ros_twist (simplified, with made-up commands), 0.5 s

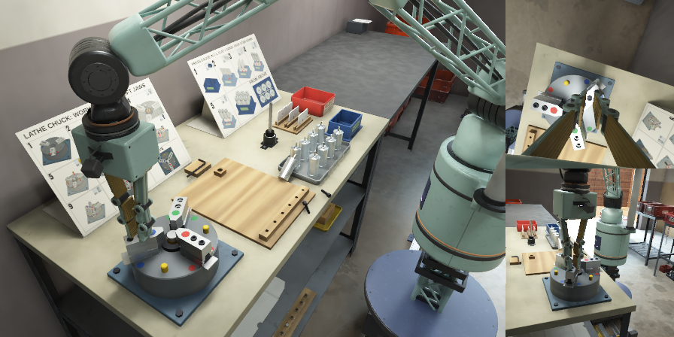R 594 814 157, 0 0 -100, 98 17 0, 18. Base. Camera 94 1133 701, 45 -67 -58, -83 -56 1

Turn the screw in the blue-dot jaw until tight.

twist: {linear: {x: 0.000, y: 0.000, z: -0.004}, angular: {x: 0.00, y: 0.00, z: 1.15}}
gripper: {position: 0.018}
cmd_vel: {linear: {x: 0.000, y: 0.000}, angular: {z: 0.000}}
